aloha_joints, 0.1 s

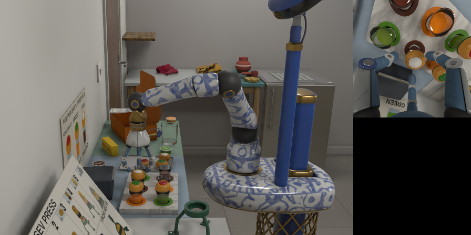R joints -68 42 -71 98 42 71 -102, 492 160 112, 0 0 -100, 1 100 0, 64, tips 0 -40 147, 35 20 147, -35 20 146. Torso joints 573. Base. Camera 418 1578 747, -5 -95 -30, -100 4 1
[-1.190, 0.734, -1.234, 1.713, 0.735, 1.239, -1.786, 0.45, 0.000, -0.040, 0.147, 0.035, 0.020, 0.147, -0.035, 0.020, 0.146, 0.573, 0.000, 0.000, 0.000]

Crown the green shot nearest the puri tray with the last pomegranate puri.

[-1.158, 0.689, -1.276, 1.748, 0.699, 1.245, -1.833, 0.46, 0.000, -0.041, 0.147, 0.036, 0.020, 0.147, -0.036, 0.021, 0.146, 0.573, 0.000, 0.000, 0.000]
